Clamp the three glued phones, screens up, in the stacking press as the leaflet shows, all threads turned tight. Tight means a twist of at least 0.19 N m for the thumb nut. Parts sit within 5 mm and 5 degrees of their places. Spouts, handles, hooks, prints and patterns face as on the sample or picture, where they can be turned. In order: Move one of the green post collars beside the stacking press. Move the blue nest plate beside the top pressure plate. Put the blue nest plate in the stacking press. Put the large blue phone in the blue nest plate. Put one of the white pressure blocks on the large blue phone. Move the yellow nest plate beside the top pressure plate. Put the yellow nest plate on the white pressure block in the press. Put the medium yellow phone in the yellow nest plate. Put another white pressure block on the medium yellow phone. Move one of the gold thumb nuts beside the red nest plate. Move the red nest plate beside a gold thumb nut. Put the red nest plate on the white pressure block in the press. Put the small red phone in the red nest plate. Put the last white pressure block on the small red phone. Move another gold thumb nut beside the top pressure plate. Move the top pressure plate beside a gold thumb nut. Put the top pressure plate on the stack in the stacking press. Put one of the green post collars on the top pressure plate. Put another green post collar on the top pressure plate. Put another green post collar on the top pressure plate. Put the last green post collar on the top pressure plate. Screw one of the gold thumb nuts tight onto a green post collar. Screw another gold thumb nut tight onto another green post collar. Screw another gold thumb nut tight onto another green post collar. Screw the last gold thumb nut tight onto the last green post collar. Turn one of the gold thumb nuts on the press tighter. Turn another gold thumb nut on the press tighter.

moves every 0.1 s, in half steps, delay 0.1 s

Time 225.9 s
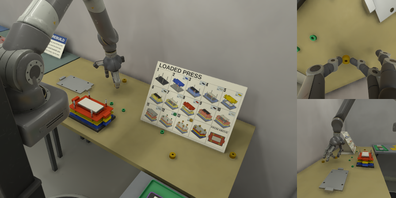C536 R462683540512599507469497595021t500475676i530594676m500520677r470594676e433536479

R419508507501518498500
R441518505501514498500
R463524504500508500500
R483524503
R496516502
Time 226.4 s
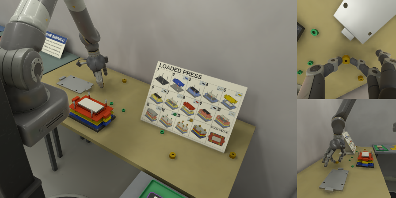C536 R445688542514599505482498598021t500475676i530594676m500520677r470594676e422539483

R498508499500500500500
hold
hold
hold
R501506498
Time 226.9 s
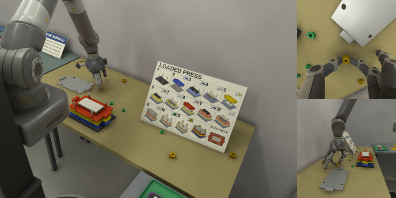C536 R445689542514599505482498598021t500475676i530594676m500520677r470594676e421540484

R500512500
R500516500
R500514500
R501508498
hold
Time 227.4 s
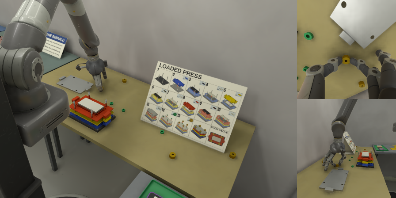C536 R445693542514599505482498598021t500475676i530594676m500520677r470594676e421542485

R500500500502502501500
hold
R500498500500500500500
hold
R500500500t500508497m500487495
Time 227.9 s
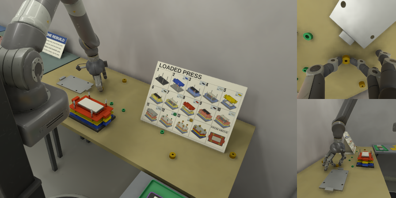C536 R445693542514599505483497598021t500475676i530594676m500520677r470594676e422542485

Rt500503499m500496499
Rt500499500m500501500
Rt500498500m500502500
Rt500497500m500503500
Rt500496500m500504500
Rt500495500i500514492m500506500r500514493
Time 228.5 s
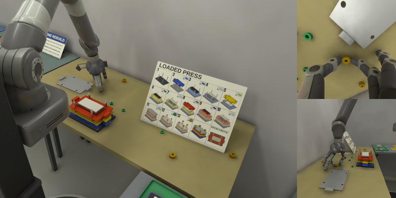C536 R445693542514599505483497598027t500473676i530594676m500523678r470594676e422542485

Ri500520489r500520489
Ri500520488
Ri500517488m500502500r500515489
Ri500511491r500512491
Ri500507494r500509493
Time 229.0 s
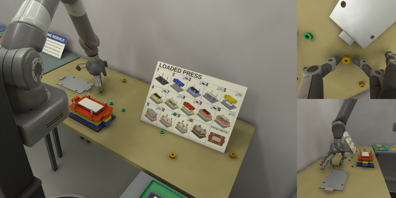C536 R445693542514599505483497598037t500468676i530619662m500529678r470617663e422542485

Ri500504497r500505496
hold
hold
R500490500r500501499
R498482499500502500500t500495500m500505500
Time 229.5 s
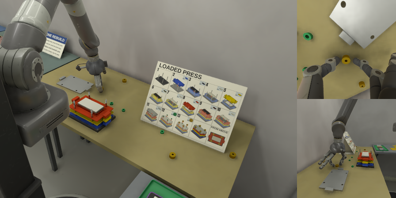C536 R445693542514599505483497598038t500468676i530625657m500529678r470624658e422541485

R492476497500510503500m500506500
R486478495501516506500t500495500
R481480496501524506500
R476486496500530507500
R473488496501532508500
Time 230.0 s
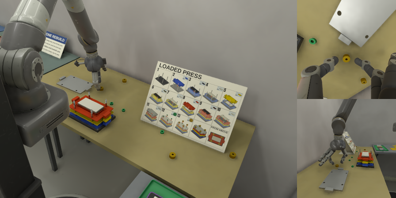C536 R441687541511599504498496600049t500463676i530625657m500535678r470625657e420537482

R475490494501534508500
R474490492499532509500
R474490492499532509500
R473488493499532509500
R475490494497532508500
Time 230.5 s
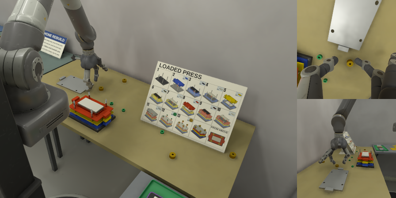C536 R433684539504600502530497595049t500463676i530625657m500535678r470625657e418535481

R479496495498528506500
R483504496499520504500
R491510499500512503500
R496514499
R500510500
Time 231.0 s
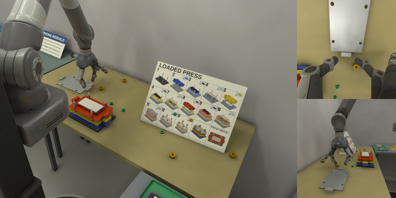C536 R429685538500600501548499588049t500463676i530625657m500535678r470625657e417535481

R500504500499500502500
hold
hold
hold
hold
R501508498
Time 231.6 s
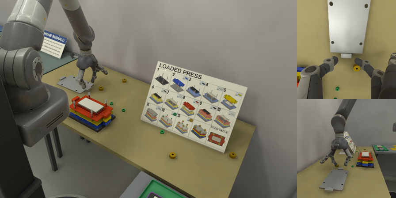C536 R429686538499600500548500588049t500463676i530625657m500535678r470625657e417536482

R500518497
R498528499
R497532500
R500526500
R500516500
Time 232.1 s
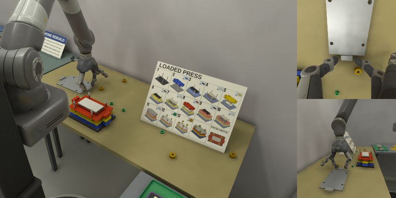C536 R428692538499600500548500588049t500463676i530625657m500535678r470625657e418541485

R500508500
hold
hold
hold
Rt500505500m500495500
hold
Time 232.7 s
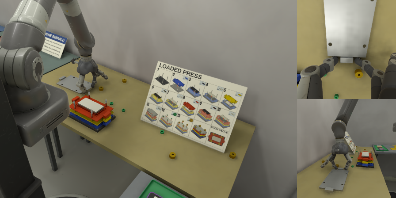C536 R428693538499600500548500588048t500463676i530625657m500534678r470625657e418541485

Rt500505500
Rt500505500m500496500
Rt500505500m500496500
Rt500505500m500500501
Rt500501500m500499500
R500500500t500507498i500498502m500488497r500497503
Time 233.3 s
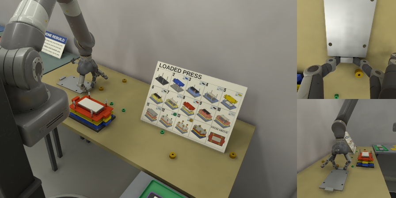C536 R428693538499600500548500588037t500470676i530625657m500530678r470625657e418541485

Rt500514495i500494505m500476492r500493506
Rt500519493i500491508m500470488r500493506
Ri500492507m500472489r500492506
Rt500519494i500492506m500471489r500492506
Ri500492505r500492506
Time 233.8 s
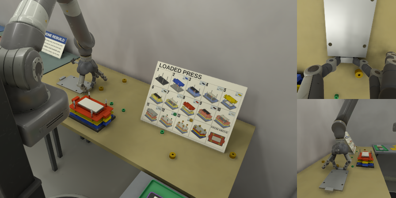C536 R428694538499600500548500588033t500471675i530614666m500528678r470615665e418542485

Ri500495504r500492505
Rr500492505
R500494500i500502499r500492505
R499486502r500492505
R496472502
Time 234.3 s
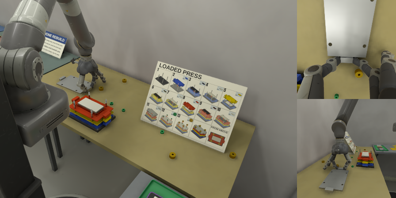C536 R428692538500600500548500588033t500471675i530608670m500528678r470603673e418541485

R493458503
R497456500
R505464496498504499500
R520476489498508499500
R536488484500512500500
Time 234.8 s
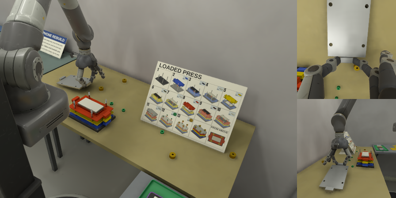C536 R429683538500600500550500586033t500471675i530607671m500528678r470599675e416534481

R550496477502516501500
R562498470500520500500
R564498467500524500500
R566496468500526500500
R566496468502526501500
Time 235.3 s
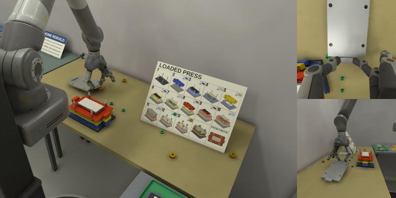C536 R445683530501600500566500575033t500471676i530607671m500528678r470599675e424532478

R565498470502524501500
R558500472499522502500
R546498479500520500500
R533504484500514500500
R518514488500508500500
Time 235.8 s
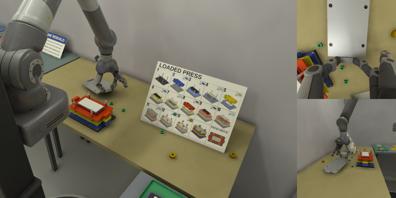C536 R459684523500600500579500561033t500471676i530607671m500528678r470599675e432531477

R509520494
R505520496
R502518497
R502516497
R504510498
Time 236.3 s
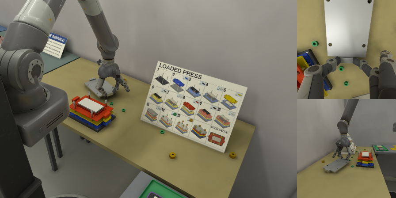C536 R461689522500600500580500560033t500471676i530607671m500528678r470599675e434535479

R501504498
hold
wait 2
R503502500500500500500t500510497i500501500m500485495
Rt500501500m500499500
Rt500498500m500501500
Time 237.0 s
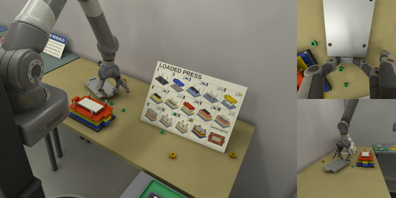C536 R461690522500600500579500561034t500471676i530607671m500528678r470599675e435536479

Rt500497500i500500501m500502500
Rt500496500i500500501m500503500
Rt500494500i500504497m500506500r500507496
Rt500494500i500509494m500505500r500514491
Rt500496500i500514489m500503500r500519487
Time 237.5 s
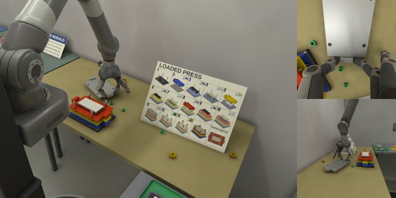C536 R461690522500600500580500560045t500465676i530608670m500534678r470603673e435535479

Ri500512491r500517488
Ri500509493r500512491
Ri500505495
Rr500503497
Ri500503497
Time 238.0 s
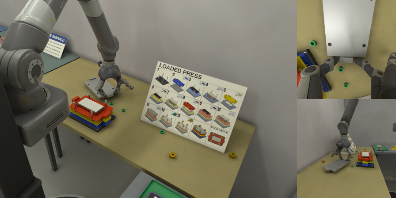C536 R461690522500600500580500560049t500463676i530622660m500535678r470623658e435536479

Rr500502498
R499494502i500505496r500504496
R498486503i500505496
R492482509i500503497
R482482522i500501499r500503497
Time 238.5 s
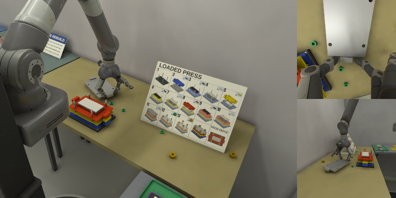C536 R461688522500600500580500560049t500463676i530625657m500535678r470622660e434534478

R479484527
R481488523i500502498
R490494515
R495498507r500503497
hold
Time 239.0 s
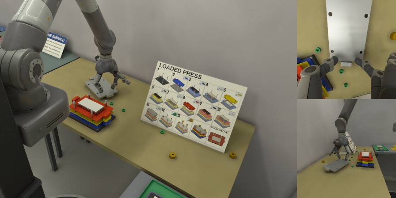C536 R456685528500600500580500560049t500463676i530623659m500535678r470621660e430534479

hold
Rr500505495
Rt500492503i500498501m500508502r500501499
Rt500474506i500490508m500524504r500490507
Rt500456503i500478514m500543502r500478513
Rt500454497i500475514m500543498r500481511
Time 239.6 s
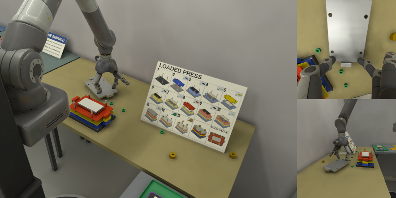C536 R456685528500600500580500560095t500441682i530611669m500559683r470608670e430534479

Rt500469495i500481509m500527496r500487506
Ri500490504m500515496r500491503
Rt500491497m500507498r500494503
Rr500496502
R500498500t500501499i500495501m500496500r500494501
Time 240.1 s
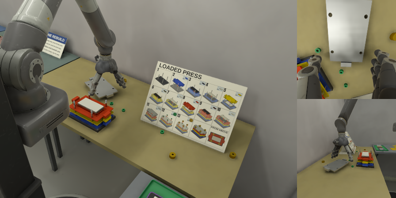C536 R456685528500600500580500560152t500408676i530591678m500590678r470592678e430534479

R500490500t500511499i500487500m500488500r500487500
R499484502t500511500i500488500m500488500
R495480507t500510499i500491499m500496499r500491499
R490480515t500501500m500497500
R479488527t500500499i500498500m500498500
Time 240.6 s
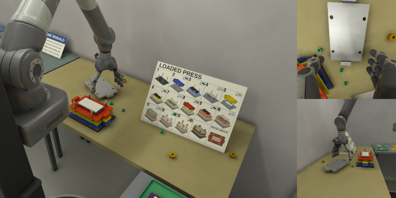C536 R455681529500600500580500560134t500420676i530576678m500578678r470576678e428532478

R469498537t500501500
R466502545t500502500m500499500
R465502546t500504502i500497501m500497501r500497501
R473508535t500502500i500499500m500499500r500500501
R481514523i500501500r500501500
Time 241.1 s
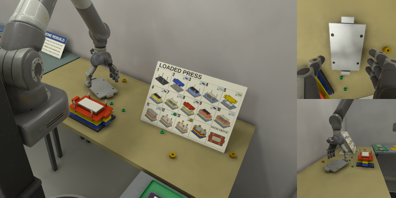C536 R447681540500600500580500560129t500422677i530574679m500575679r470574678e422536482

R492516511r500501500
R497514505i500501500
R499510502
R500506500
hold
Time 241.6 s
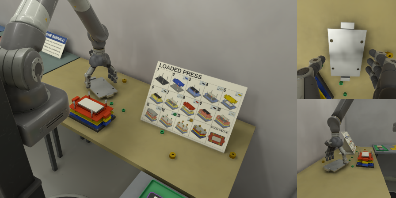C536 R446685542500600500580500560129t500423676i530575678m500575678r470576678e422539483

hold
hold
R500506500
R500514500
R498526499500498500500
R498532499
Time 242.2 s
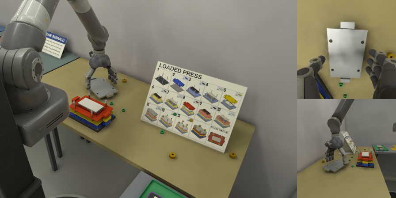C536 R445688542500600500579500561129t500423676i530575678m500575678r470576678e422541485

R501528498
R500516500
R500508500
hold
hold
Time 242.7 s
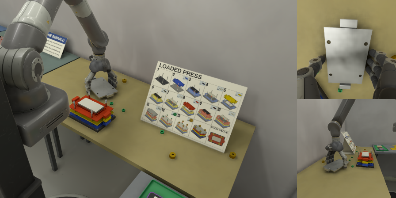C536 R445692542500600500579500561129t500423676i530575678m500575678r470576678e423544486

hold
Rt500508500i500492500m500492500r500493500
Rt500512500i500489500m500488500r500489500
Ri500489500m500488500r500489500
Rt500503500i500501500m500501500r500496500
Rt500507502i500496501m500495501r500497501
